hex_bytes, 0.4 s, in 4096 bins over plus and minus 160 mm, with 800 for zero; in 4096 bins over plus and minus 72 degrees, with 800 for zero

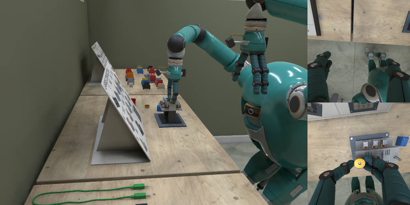R 94 322 1013, 0 100 1, -9 -1 100, 20, tips 0 -18 145, 12 19 146, -12 18 146. L 284 169 715, 0 100 0, -15 0 99, 126, tips 0 75 145, 12 -74 147, -12 -74 147. Base. Camera 443, 1 32 95, 100 -3 0

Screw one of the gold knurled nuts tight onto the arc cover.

7F78017FB8007FE33BD268007F48038008008008007F3801800800800800800800000800800800800800800800800800800800800
